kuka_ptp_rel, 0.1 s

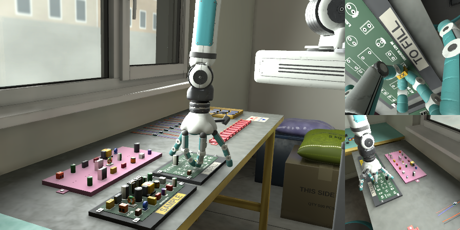R joints -37 46 131 2 3 -73, 335 206 23, 0 0 -100, -29 96 0, 7, tips 0 -11 146, 90 -29 145, 7 9 147, -7 10 146, -98 -32 141. Torso joints 762. Camera -272 999 348, 66 -73 -18, -74 -67 3

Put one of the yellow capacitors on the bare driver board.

PTP_REL {A1 0.09, A2 0.12, A3 -0.05, A4 0.11, A5 -0.07, A6 -0.20}
GRIP(0.0)
